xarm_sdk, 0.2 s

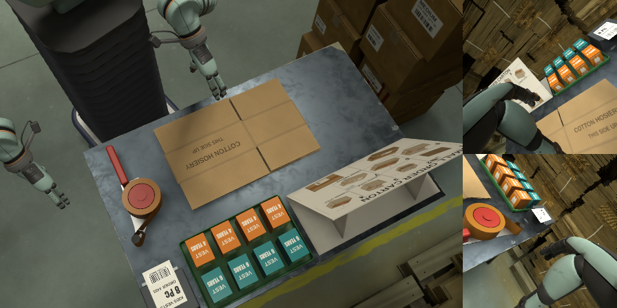R 423 -377 980, 0 0 -100, 100 0 0, 81, tips 13 -10 103, 18 89 104, 3 90 105. L 501 64 1111, 0 0 -100, -100 0 0, 81, tips 13 10 103, 18 -89 104, 3 -89 105. Base. Camera 967 -293 2092, -27 26 -93, 66 75 2
right.set_servo_cartesian([423.4, -377.2, 979.9, -179.8, -0.2, 90.1])
right.set_gripper_position(850)
right.move_thumb(12.6, -10.3, 103.3)
right.move_index(17.8, 89.0, 104.3)
right.move_middle(3.4, 89.6, 105.3)
left.set_servo_cartesian([501.0, 64.4, 1110.6, 179.9, 0.1, -89.9])
left.set_gripper_position(850)
left.move_thumb(12.8, 10.3, 103.3)
left.move_index(17.8, -89.0, 104.3)
left.move_middle(3.4, -89.5, 105.3)
base.move(0.0, 0.0, 0.0)

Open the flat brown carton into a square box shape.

right.set_servo_cartesian([423.9, -376.5, 980.0, -179.8, -0.2, 90.1])
left.set_servo_cartesian([501.5, 65.1, 1110.3, 179.9, 0.1, -89.9])
base.move(15.8, 58.2, -1.6)
